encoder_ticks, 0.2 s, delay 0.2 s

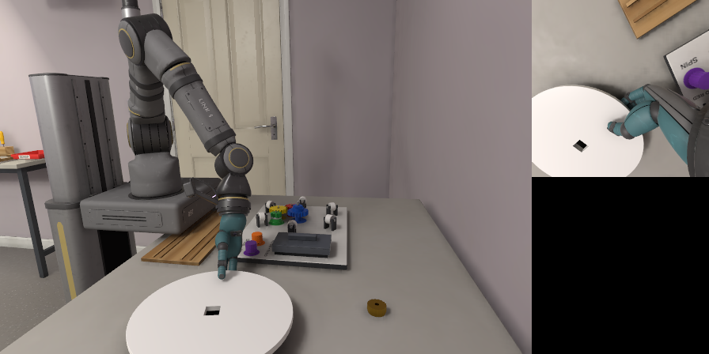R joints 57 33 28 122 -82 34 -64, 363 -296 32, 18 -89 -43, -8 42 -91, 16, tips 13 26 104, 20 54 105, 5 54 105. Torso joints 582. Base. Camera 570 -766 319, -25 94 -22, 97 25 -5
2698,2421,2372,3436,1115,2431,1324,16,13,26,104,20,54,105,5,54,105,582,0,0,2048

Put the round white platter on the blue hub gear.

2698,2423,2372,3434,1117,2432,1322,2,14,39,101,19,48,103,5,47,103,582,0,0,2048
